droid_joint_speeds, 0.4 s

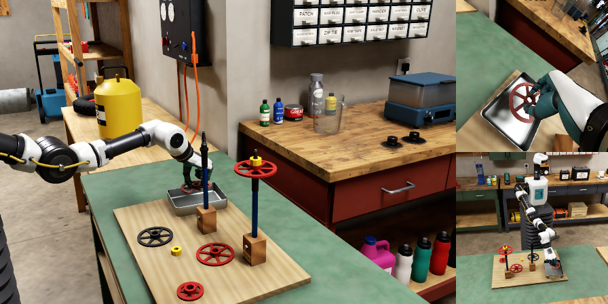R joints 54 -11 44 -4 -58 10, 712 -86 92, 0 17 -99, 100 0 0, 14, tips 15 27 124, 15 66 126, 7 45 65, -10 42 58, -22 41 53. Torso joints 332. Base. Camera 129 -1136 650, 52 78 -35, 83 -56 -1

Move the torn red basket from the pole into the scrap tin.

[0.14, 0.04, -0.62, 0.04, 0.49, 0.01, 1.00, 0.000, 0.000, 0.000, 0.000, 0.000, 0.000, 0.000, 0.000, 0.000, 0.000, 0.000, 0.000, 0.000, 0.000, 0.000, 0.000, 0.000, 0.000, 0.000]
